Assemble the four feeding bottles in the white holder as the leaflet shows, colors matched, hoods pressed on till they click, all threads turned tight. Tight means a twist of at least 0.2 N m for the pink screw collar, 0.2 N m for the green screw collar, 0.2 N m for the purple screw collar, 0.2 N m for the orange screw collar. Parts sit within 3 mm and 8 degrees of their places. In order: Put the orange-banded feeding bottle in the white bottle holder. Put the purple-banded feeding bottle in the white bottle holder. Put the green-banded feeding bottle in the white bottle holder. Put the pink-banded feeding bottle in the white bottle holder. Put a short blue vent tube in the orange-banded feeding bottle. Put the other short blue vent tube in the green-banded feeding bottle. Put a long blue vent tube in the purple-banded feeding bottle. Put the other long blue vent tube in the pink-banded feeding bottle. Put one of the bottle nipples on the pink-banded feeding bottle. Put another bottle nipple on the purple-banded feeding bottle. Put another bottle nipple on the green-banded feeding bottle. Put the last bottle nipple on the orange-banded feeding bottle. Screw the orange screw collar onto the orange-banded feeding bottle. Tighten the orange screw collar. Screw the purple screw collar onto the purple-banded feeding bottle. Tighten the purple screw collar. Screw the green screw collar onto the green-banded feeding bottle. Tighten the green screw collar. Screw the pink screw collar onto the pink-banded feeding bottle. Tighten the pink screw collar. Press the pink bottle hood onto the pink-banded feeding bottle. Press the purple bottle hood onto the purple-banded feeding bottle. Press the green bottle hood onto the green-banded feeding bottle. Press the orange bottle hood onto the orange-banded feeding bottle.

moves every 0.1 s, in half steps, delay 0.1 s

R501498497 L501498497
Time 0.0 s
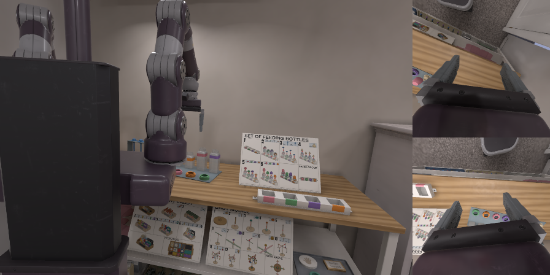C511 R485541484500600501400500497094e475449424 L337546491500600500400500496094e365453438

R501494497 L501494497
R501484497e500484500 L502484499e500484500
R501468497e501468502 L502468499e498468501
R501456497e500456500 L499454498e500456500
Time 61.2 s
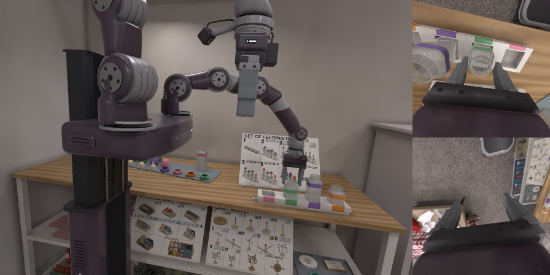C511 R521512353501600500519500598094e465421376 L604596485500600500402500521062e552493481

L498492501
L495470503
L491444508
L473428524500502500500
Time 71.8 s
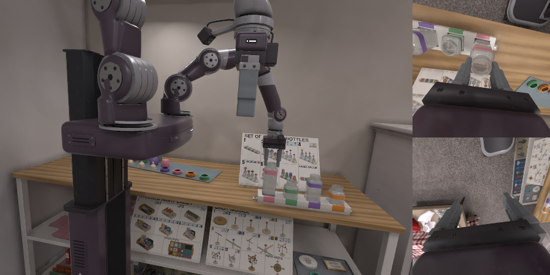C511 R520512353501600500519500598094e465421376 L581578490500600500402500521043e542463484

L497512499
L497512499
hold
hold
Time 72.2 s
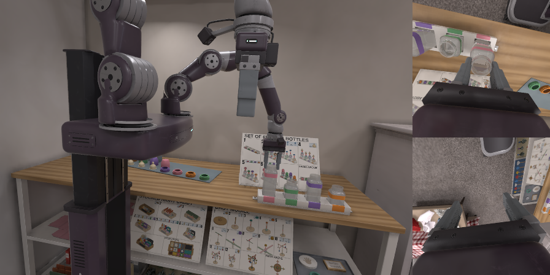C511 R521512353501600500519500598094e465421376 L581581490500600500402500521043e543465484

hold
L497510499
L497520499
L498522501
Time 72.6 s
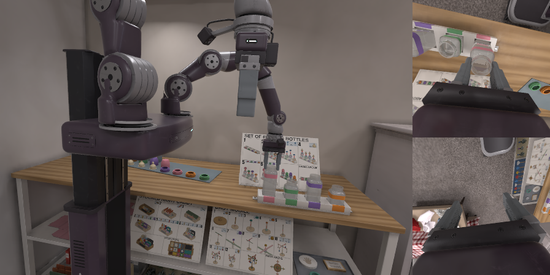C511 R520512353501600500519500598094e465421376 L581582490500600500402500521043e543466484

L500514500
L499510498
L497508499
hold
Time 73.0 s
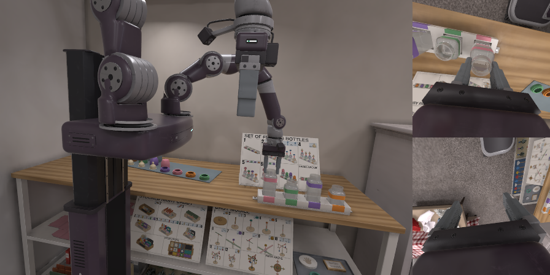C511 R521512353501600500519500598094e465421376 L581586490500600500402500521043e544469484

hold
hold
L498502501501500502513
hold
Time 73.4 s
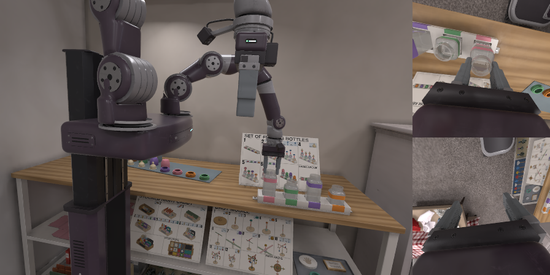C511 R520512353501600500519500598094e465421376 L581586490500600500402500521043e545470485

hold
L497496499
L497492499
L497470499
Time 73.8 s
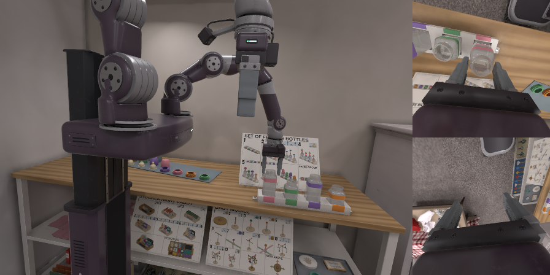C511 R521512353501600500519500598094e465421376 L581587490500600500402500521056e545470485

L494448506
L478434526
L464434547
L452440566500502500500
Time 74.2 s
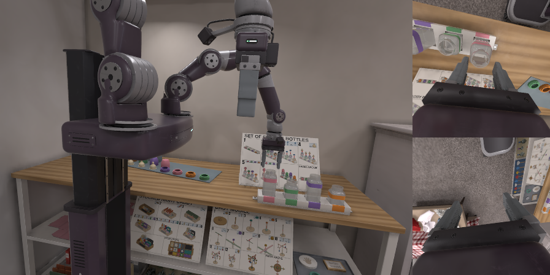C511 R521512353500600500519500598094e465421376 L580580491500600500402500521056e541462486

L444450579
L440460584
L438466585
L436470586
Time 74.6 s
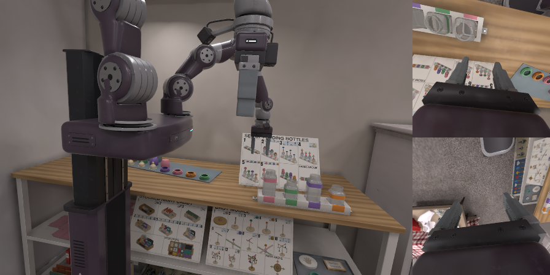C511 R520512353501600500519500598094e465421376 L568567508501600500403501522056e531452494

L436474589501502502500
L436478589
L436480589
L435482587
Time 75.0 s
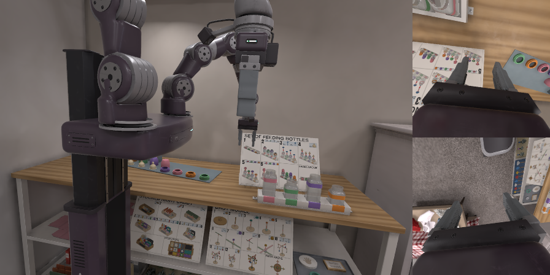C511 R521512353500600500519500598094e465421376 L555562526501600500403501523056e522447504

L434484590501500502500
L434486590
L434490590501502502500
L437492590
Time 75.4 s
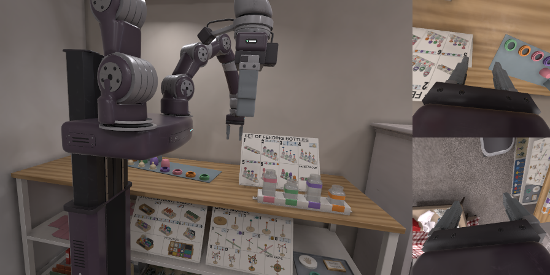C511 R520512353501600500519500598094e465421376 L542558544500600500403501523056e513445514

L436494589
L434494590
L434498590
L434500590501502502500
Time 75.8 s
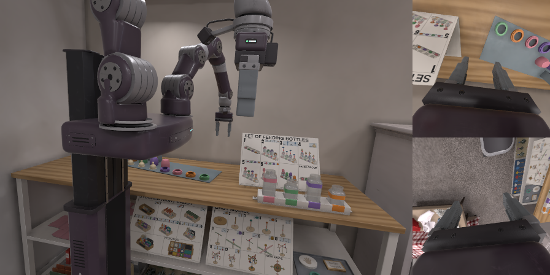C511 R520512353501600500519500598094e465421376 L528557563500600499403500524056e504448524

L434504590
L436508589
L436512589
L436518589503502501500
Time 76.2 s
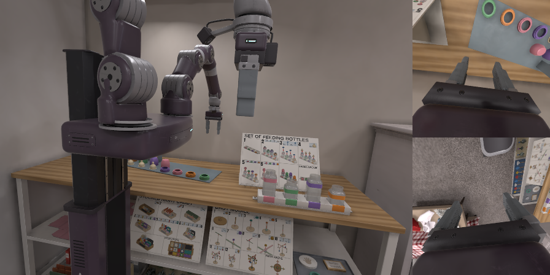C511 R520512353501600500519500598094e465421376 L515558581500600499403500525056e496454534

L438524585
L444534576
L452542566
L468546542
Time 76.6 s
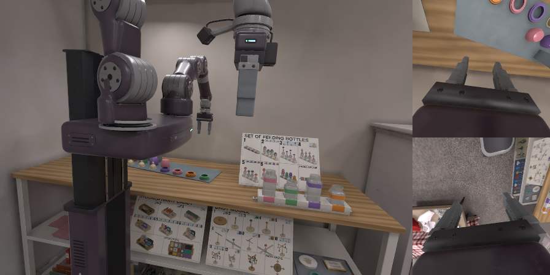C511 R520512353501600500519500598094e465421376 L502563599500600499404500526056e489466544

L482540521
L494522506
L498506501
hold
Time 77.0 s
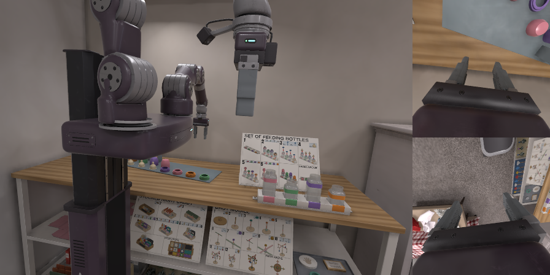C511 R520512353501600500519500598094e465421376 L497571605500600499404500526056e487476548

hold
hold
hold
L501498497
L502498496
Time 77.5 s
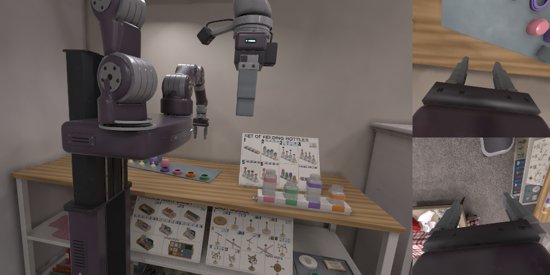C511 R520512353501600500519500598094e465421376 L497571605500600500403500526056e487476548

hold
hold
hold
B497500500
B490500500
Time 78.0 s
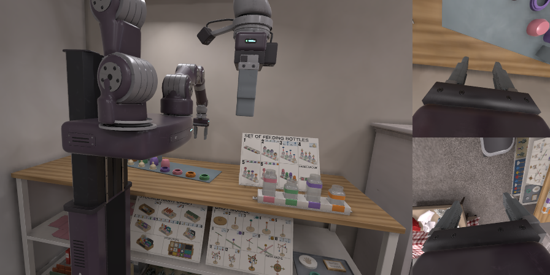C511 R520512353501600500519500598094e465421376 L498571605500600500403500526056e487476548

B479500501
B467501501
B457501501
B448501501
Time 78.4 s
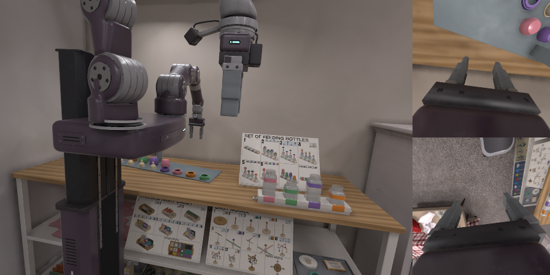C511 R511512355500600500519500598094e457421378 L488571607499600500403499526056e479476549

B442501501
B437501501
B434501502
B433501502
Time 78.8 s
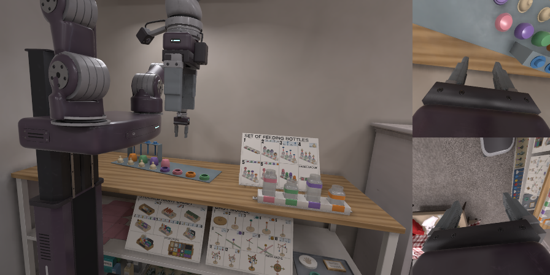C511 R489512360501600500518500598094e434421383 L466571612500600500403500526056e455476554

B435501502
B438501502
B444501501
B452501501
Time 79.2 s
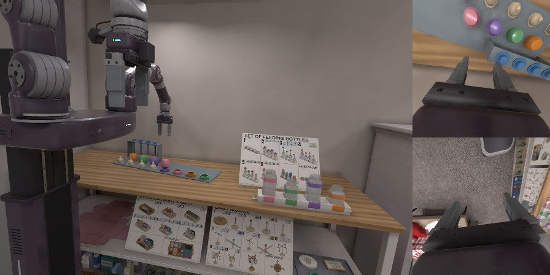C511 R459512366501600500518500598094e407421388 L434571618500600500403500525056e428476560

B461501501
B471501501
B483500500
hold
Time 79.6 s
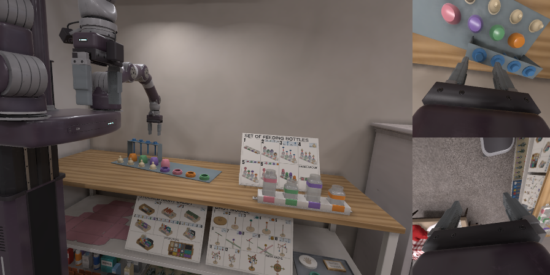C511 R446512369501600500518500598094e391421391 L420571621500600500403500525056e411476563

hold
hold
hold
hold
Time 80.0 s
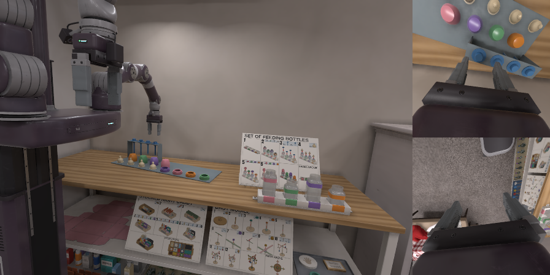C511 R445512369500600500518500598094e389421391 L420571621500600500403499525056e409476563

hold
hold
hold
hold
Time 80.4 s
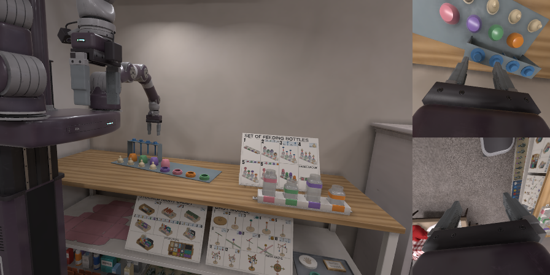C511 R445512370501600500518500598094e389421392 L419571621500600500403500525056e409476563

hold
L507516500500502500486
L514534503
L514542503
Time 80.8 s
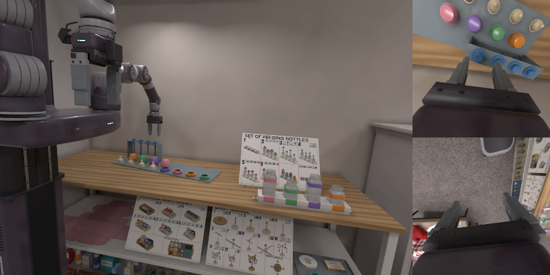C511 R445512369501600500518500598094e389421392 L420572621500600500403500525054e410477564

L508540502
L504534500502502499500
L501528497
L498522497
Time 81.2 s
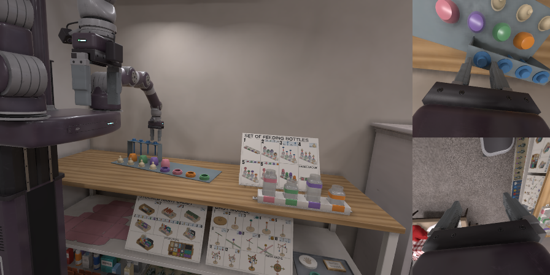C511 R445512370501600500518500598094e389421392 L422581622500600500404500526042e411485565

L499514498
L499506498
hold
hold
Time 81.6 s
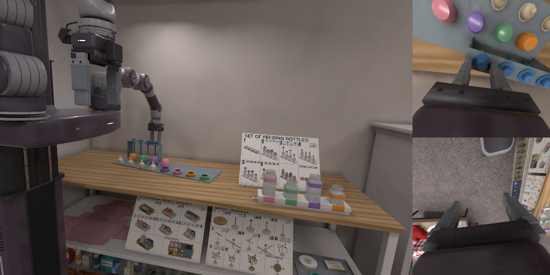C511 R445512369501600500518500598094e389421392 L422585622500600500404500527042e411488566

hold
L501498497
hold
hold
L501498497
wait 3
L499498498500500500479
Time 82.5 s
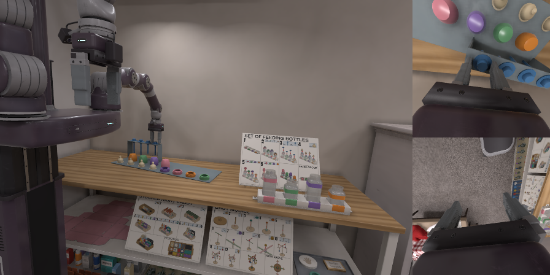C511 R445512369501600500518500598094e389421392 L422585622500600500404500527042e411488565

hold
hold
L501498497
L501480497
L501448497
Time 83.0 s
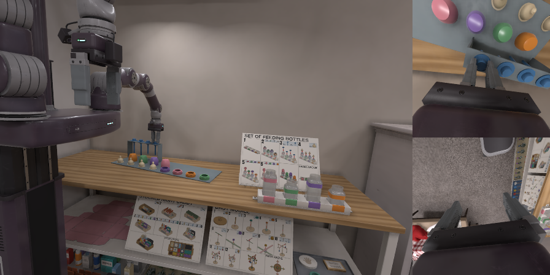C511 R445512369501600500518500598094e389421392 L422585622500600500404500527023e411488566

L501416497
L500398496
L509396488
L523402472
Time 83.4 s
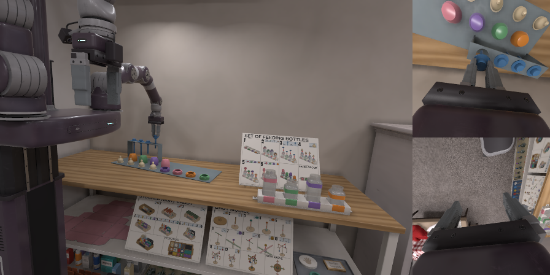C511 R445512369501600500518500598094e389421392 L422573622500600501404500527023e411476563

L540416451
L555428433
L564442420
L569452415
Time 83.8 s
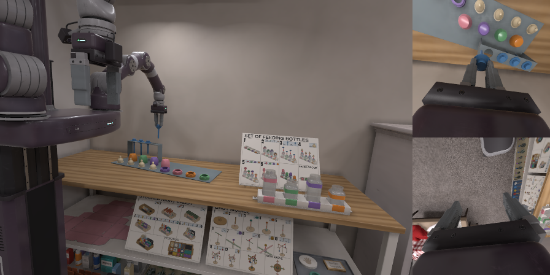C511 R445512370501600500518500598094e389421392 L430553613500600501404500527023e414459555

L570462412
L572468411
L572474411
L573478410
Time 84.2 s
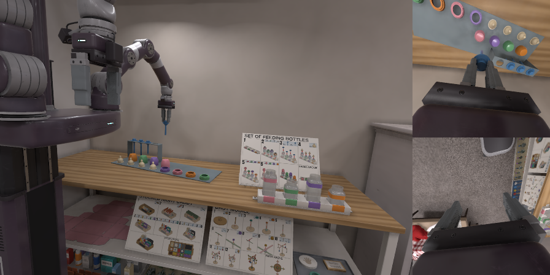C511 R445512369501600500518500598094e389421392 L445545595500600501404499527023e421447543

L573482410
L573484410
L573486410
L574490407
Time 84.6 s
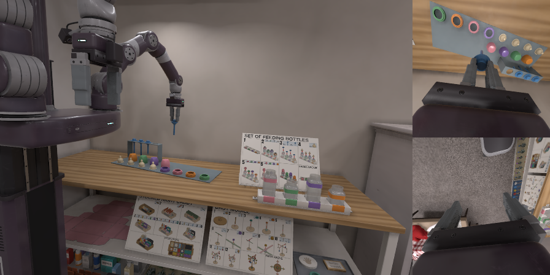C511 R445512369501600500518500598094e389421392 L461541577499600501404499527023e428441532

L574492407
L574494407
L575496409
L573500410
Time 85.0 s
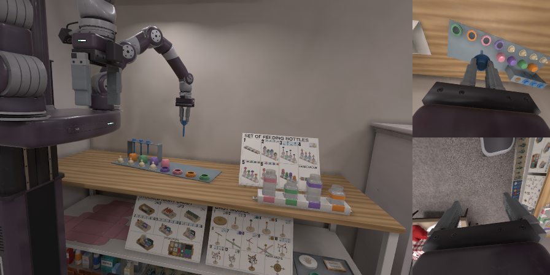C511 R445512369501600500518500598094e389421392 L476540559499600501404499527023e436439523

L573502410
L573504410
L575506409
L574508407
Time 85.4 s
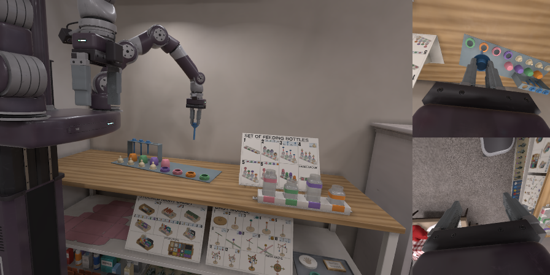C511 R445512369501600500518500598094e389421392 L492540541499600501404499527023e444441514

L572512408
L572516411
L573520412
L573526412
